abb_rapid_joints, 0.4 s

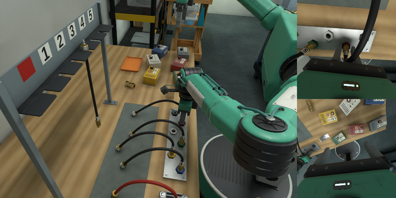R joints 118 25 -94 89 -65 98 -114, 572 -74 1114, 0 0 -100, 0 -100 0, 110. L joints 108 66 -118 129 88 -77 67, 435 305 844, 0 0 -100, 9 -100 0, 30. Torso joints 534. Camera 379 922 1450, 25 -72 -64, -93 -35 4
T_ROB_R: MoveAbsJ [117.6,24.8,-93.8,89.4,-65.0,98.1,-114.5], vmax, fine, tool0;
T_ROB_R: g_MoveTo 110.0;
T_ROB_L: MoveAbsJ [108.0,66.4,-117.8,129.3,88.1,-77.0,66.6], vmax, fine, tool0;
T_ROB_L: g_MoveTo 29.5;
Set_torso [533.9];

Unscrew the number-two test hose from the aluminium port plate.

T_ROB_R: MoveAbsJ [117.7,24.8,-93.7,89.4,-65.0,98.1,-114.5], vmax, fine, tool0;
T_ROB_L: MoveAbsJ [107.8,66.5,-117.6,129.2,88.2,-77.4,15.5], vmax, fine, tool0;
